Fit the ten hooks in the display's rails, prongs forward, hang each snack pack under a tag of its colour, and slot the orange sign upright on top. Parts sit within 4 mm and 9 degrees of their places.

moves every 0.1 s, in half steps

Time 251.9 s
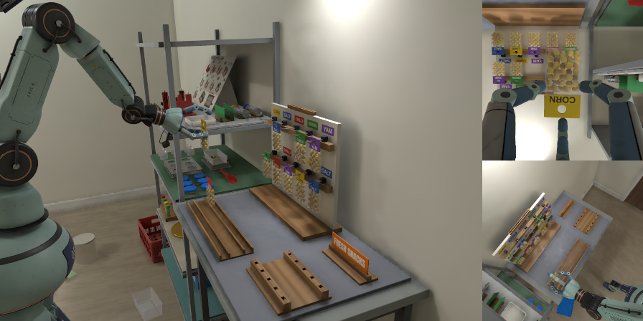C518 R463573576586537535485454587074t500462647i532519646m449530647e374485509

R555488552
R572500555
R583510557500500500500
R587518556
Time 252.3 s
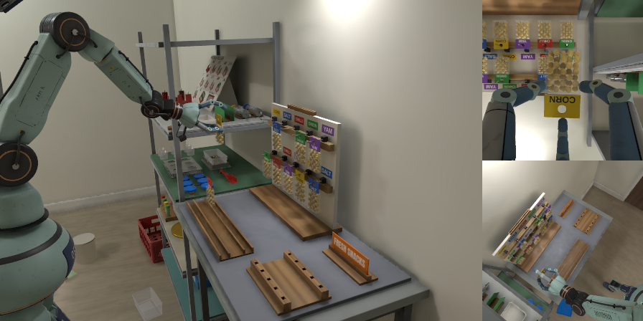C518 R477572588586537535485454587074t500462647i532519646m449530647e382492517

R588520551
R591520547
R591518544
R582514538
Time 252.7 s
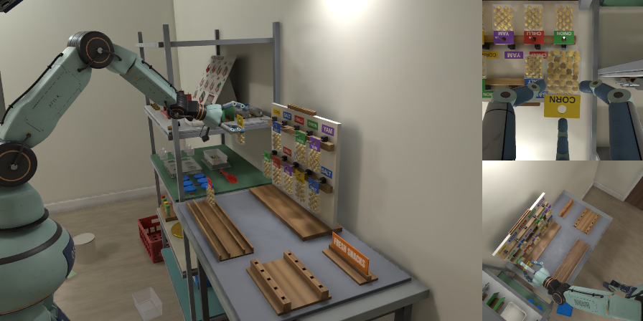C518 R497576599586537534485454587074t500462647i532519646m449530647e394505525

R572510531
R559504522
R543502517
R523500509
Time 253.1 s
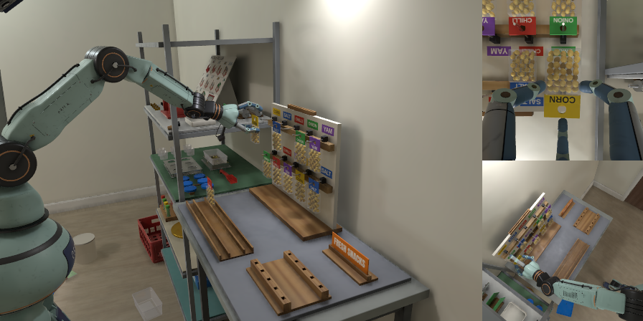C518 R510577604586537535485454587074t500462647i532519646m449530647e401514529

hold
hold
hold
R508502504499502498500
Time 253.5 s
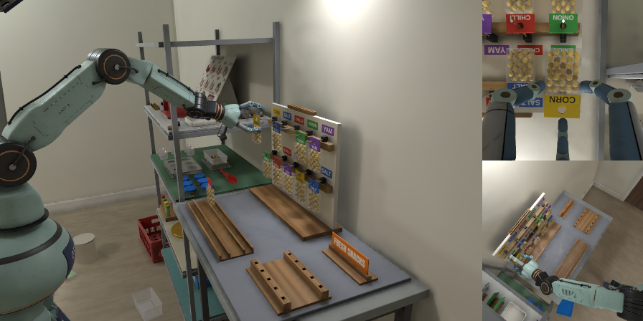C518 R511577604586537535485454587074t500462647i532519646m449530647e401515529

R514506510497504499500
R515508511
R517508510
R517508508
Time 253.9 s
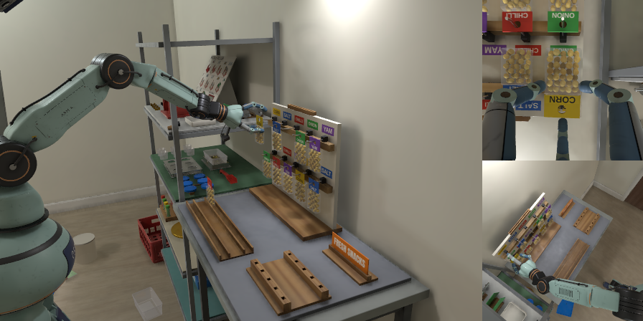C518 R514579607587537533486455588074t500462647i532519646m449530647e403519531

R519508506500502500500
R519506506
R520504508
R517506508
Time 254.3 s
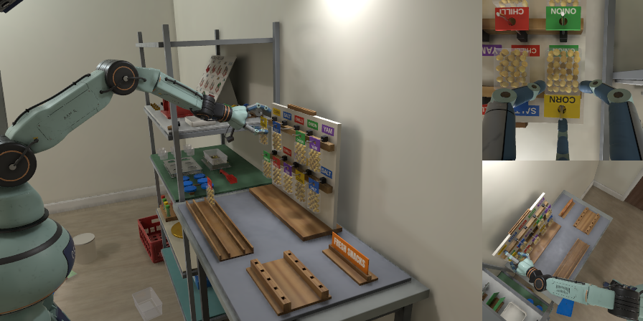C518 R518580608587537532487455588074t500462647i532519646m449530647e406524533

R513506505
R508506504
hold
R500500500
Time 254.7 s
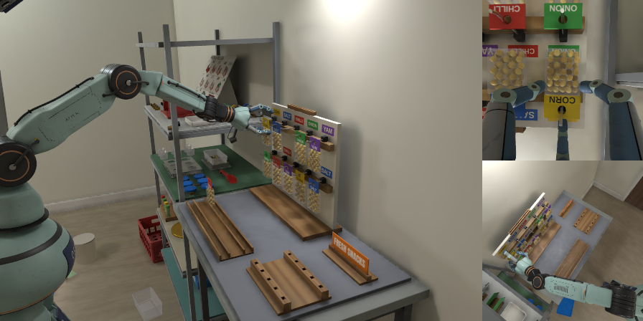C518 R520581609587537532487455588074t500462647i532519646m449530647e407527534

hold
hold
R501498502
R504496502
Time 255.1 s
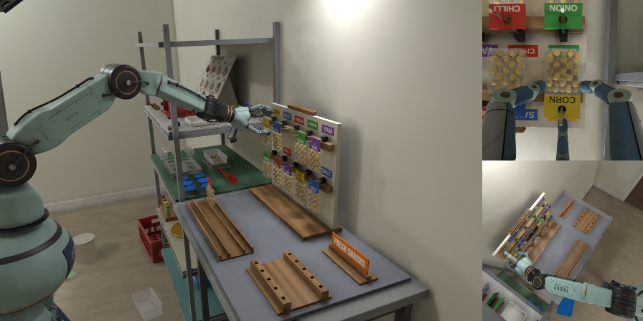C518 R520581609587537532487455588074t500462647i532519646m449530647e407526534

hold
hold
hold
Rt500483499i513508500
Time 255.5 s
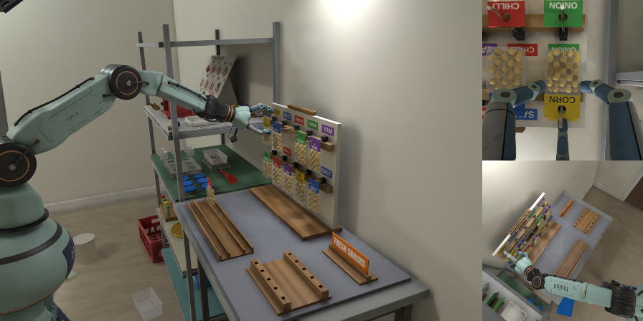C518 R521581609587537532487455588074t500462647i532519646m449530647e407527534

Rt500478499i514508500
Rt500478498i514509500
Rt500496500i506504500
Rt500507501i499499501
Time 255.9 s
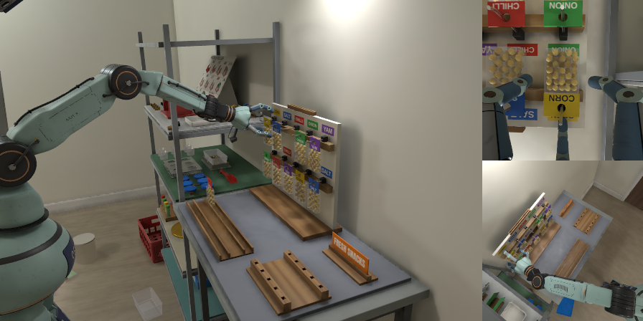C518 R521581609587537532487455588099t500440646i546527646m449530647e407527534

Rt500510501i496498501
Rt500507500
Ri498499500
hold
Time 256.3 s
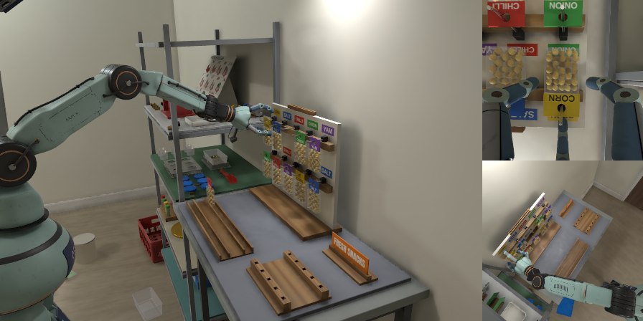C518 R521581609587537532487455588090t500451646i543525647m449530647e407527534

hold
hold
hold
hold
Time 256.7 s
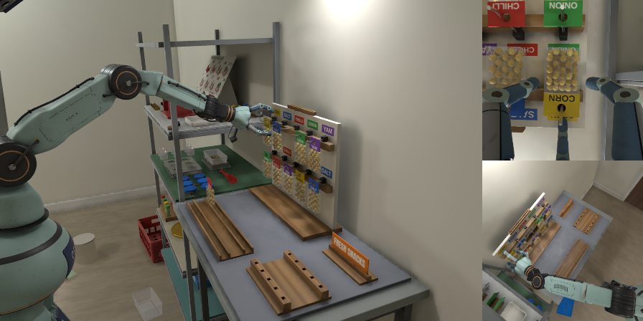C518 R521581609587537532487455588089t500451646i542525646m449530647e407527534

hold
hold
hold
Rt500511500i490494500
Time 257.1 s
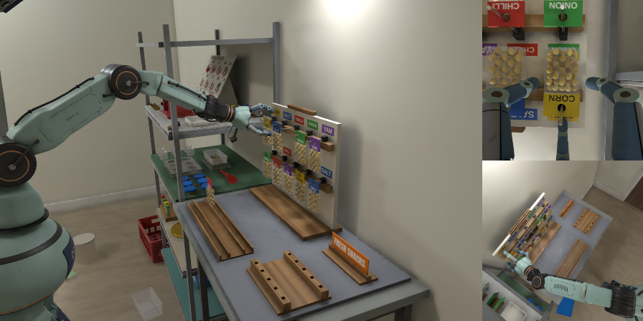C518 R521581609587537532487455588089t500451646i542525646m449530647e407527534

hold
Rt500509500
hold
Rt500502500i498498500
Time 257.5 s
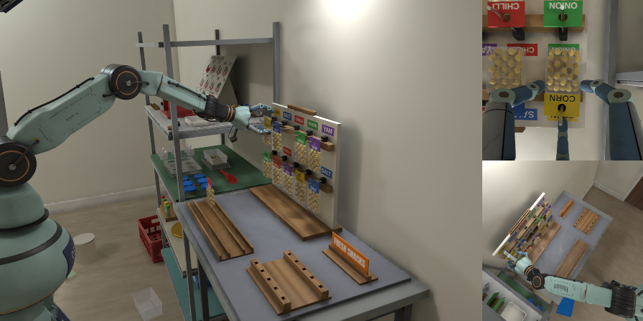C518 R521581609587537532487455588076t500461646i534520647m449530647e407527534

Rt500504500i497497500
Rt500505500i496496500
Rt500506500i495495499
Ri494494499
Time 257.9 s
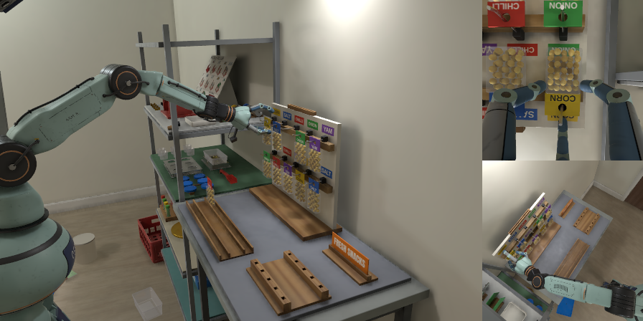C518 R521581609587537532487455588074t500463647i533520647m449530647e407527534

Ri493494498
hold
hold
R496498498
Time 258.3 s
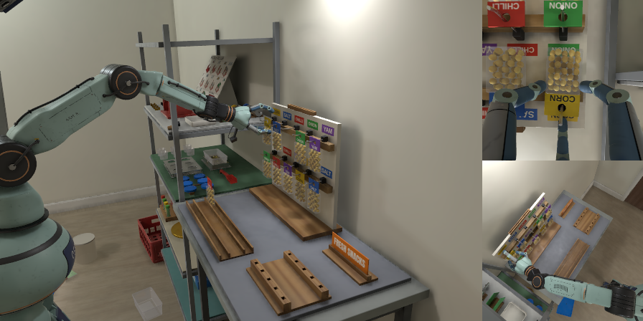C518 R521581609587537532487455588074t500463647i532520647m449530647e407527534

R491498497
hold
hold
hold
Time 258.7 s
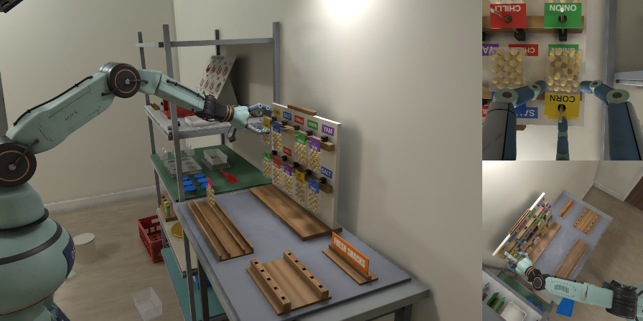C518 R519580609587537532487455588074t500463647i532520647m449530647e406525533

Rt500489500i509505500
R499498498t500479499i514508500
Rt500478499i515509500
R500500500t500490499i507504500
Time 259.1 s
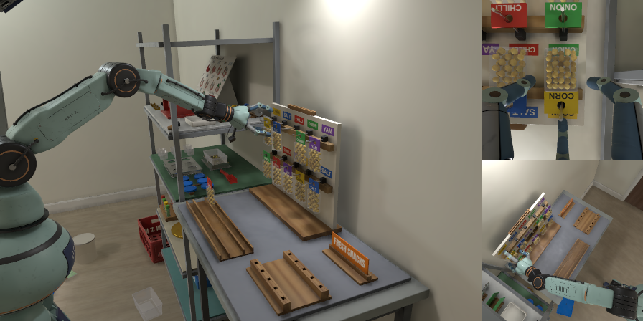C518 R519580609587537532487455588097t500442647i545527647m449530647e406525533

Rt500504500i500499500
Rt500509500i497497500
hold
Rt500504500
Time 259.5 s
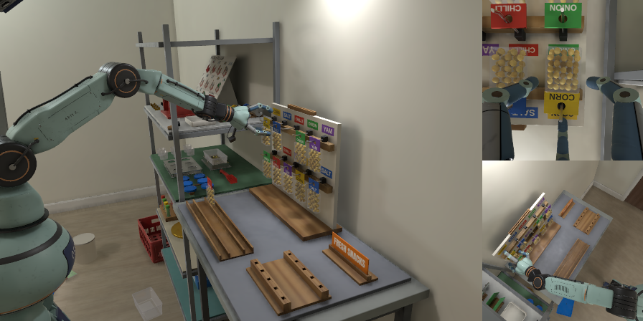C518 R519580609587537532487455588090t500450647i543525647m449530647e406525533

hold
hold
hold
hold
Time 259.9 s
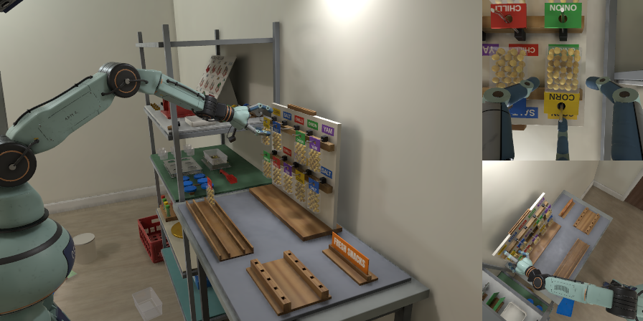C518 R519580609587537532487455588089t500451647i543525647m449530647e406525533

hold
hold
hold
hold
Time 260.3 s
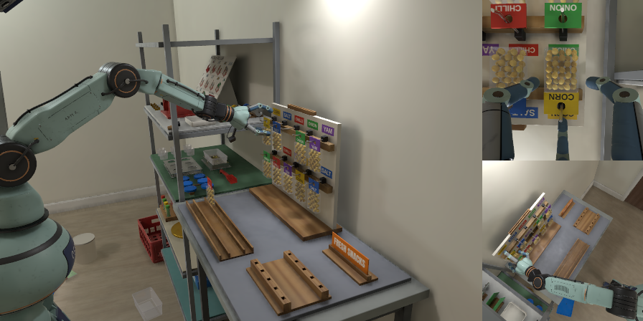C518 R519580609587537532487455588089t500451647i543525647m449530647e406525533

hold
hold
hold
hold
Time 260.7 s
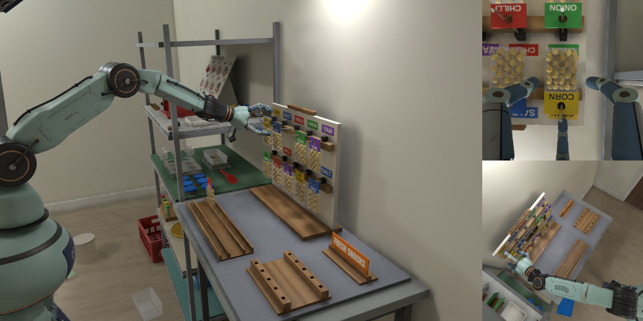C518 R519580609587537532487455588089t500451647i543525647m449530647e406525533

hold
hold
hold
hold
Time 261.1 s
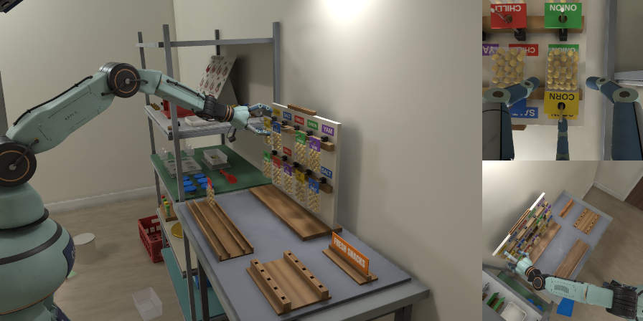C518 R519580609587537532487455588089t500451647i543525647m449530647e406525533

R485500493
R469500487
R453500481
R443502476
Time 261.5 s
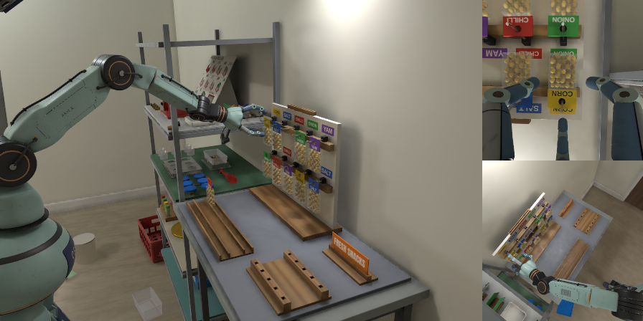C518 R512580606587537532487455588089t500451647i543525647m449530647e403519532

R439514474
R433528473
R429542471
R428552469
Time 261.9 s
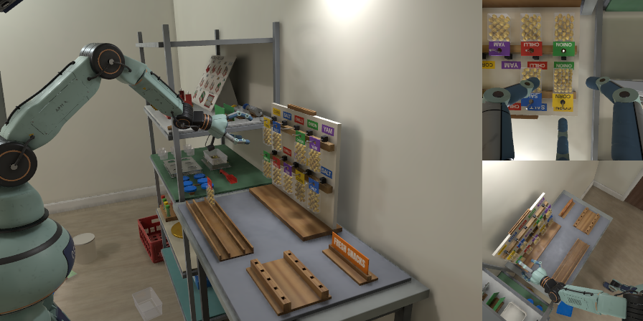C518 R497587599587537532487455588089t500451647i543525647m449530647e397511530

R426560471
R426562471500498500500
R425562469
R426560471
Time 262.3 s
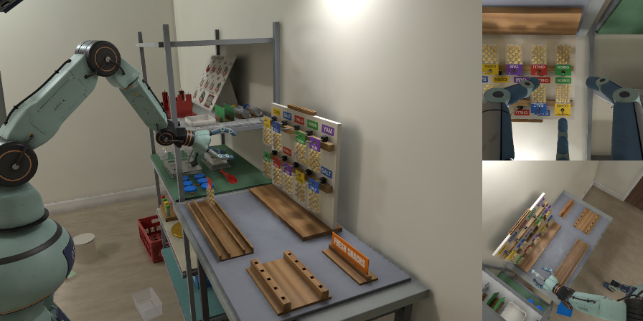C518 R481601593587537533486454588089t500451647i543525647m449530647e394509531

R426560471501500502500
R428560469
R435552472
R444544475500498500500
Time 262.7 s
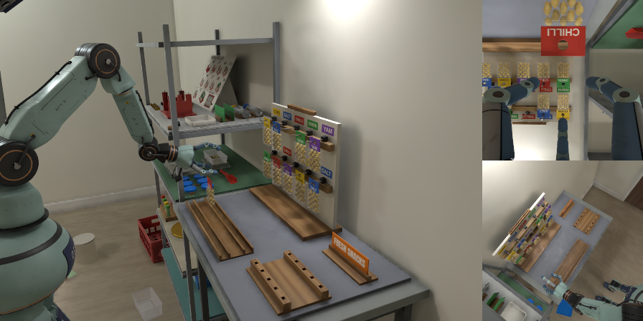C518 R466612587587537534486454588089t500451647i543525647m449530647e392511534

R453536481
R465528485
R483514492
R494504499
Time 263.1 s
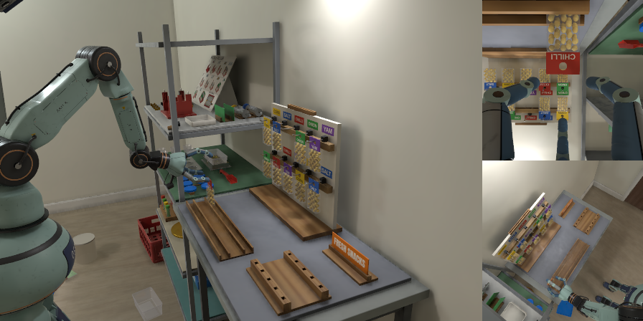C518 R460617584586537534485454587089t500451647i543525647m449530647e391513537

hold
R500500500
R502502499
R506516501499502503500
R508532504
R508544504
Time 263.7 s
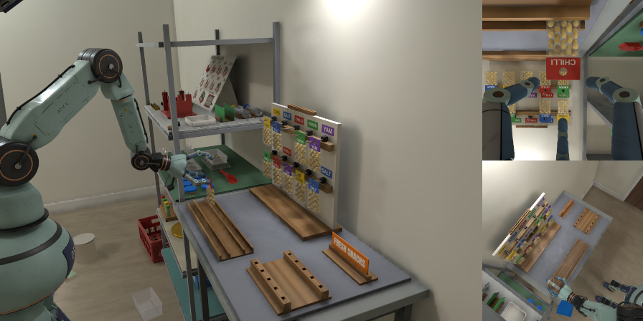C518 R460621585586538534486454588089t500451647i543525647m449530647e393516539

R509548503
R509548503
R508544504
R506534501
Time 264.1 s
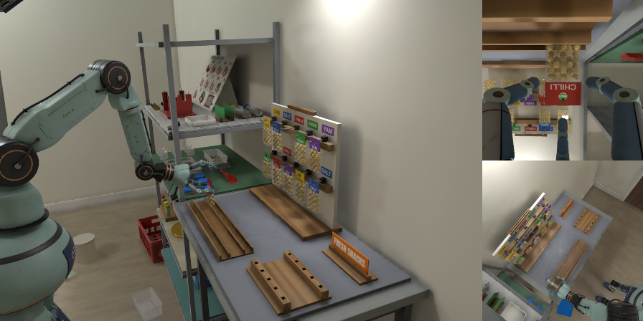C518 R462631586586538533486454588089t500451647i543525647m449530647e396524543

R503526501
R503514501
hold
hold
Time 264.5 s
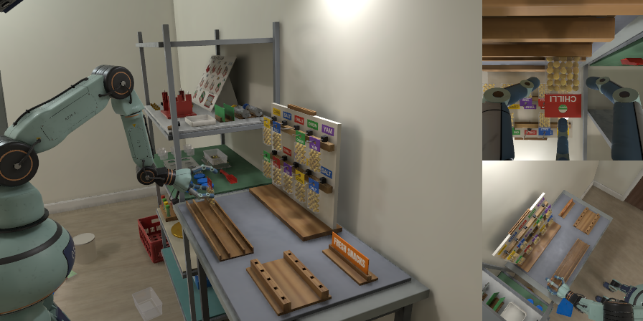C518 R463634586586538534486454588089t500451647i543525647m449530647e398528544

hold
Rt500511500i490494500
hold
hold
hold
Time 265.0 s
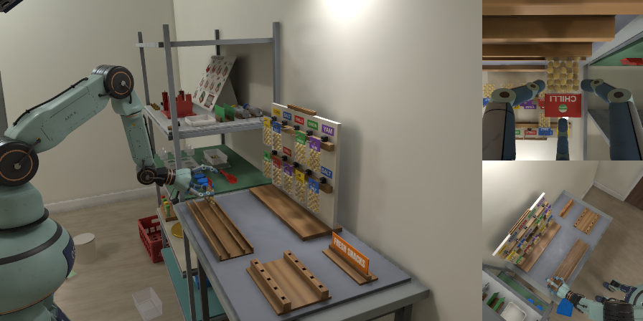C518 R463634586586538534486454588076t500461647i535520647m449530647e398528544

Rt500502499i497498499
Rt500503499i496497499
Rt500504499i494497498
Rt500505499i494496498
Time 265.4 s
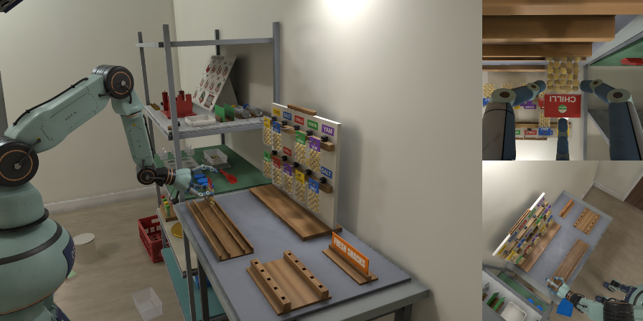C518 R463634586586538534486454588075t500462646i533520647m449530647e398528544

Rt500506499i494495498
Ri495494499
hold
hold
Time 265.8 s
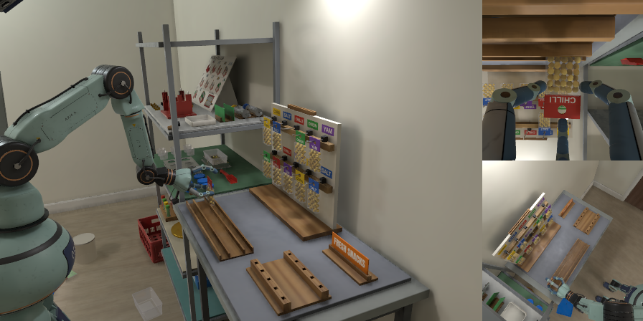C518 R463634586586538534486454588074t500463646i532520646m449530647e398528544

R500478500
R502454499
R510438493
R523434487
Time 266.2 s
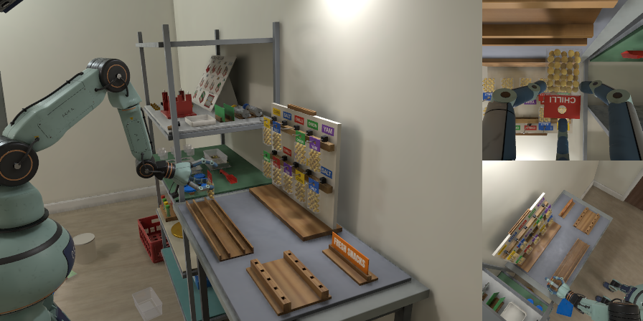C518 R464626585586538534486454588074t500463646i532520646m449530647e396521540

R539428478
R553426471
R564426466
R569428462502500499500
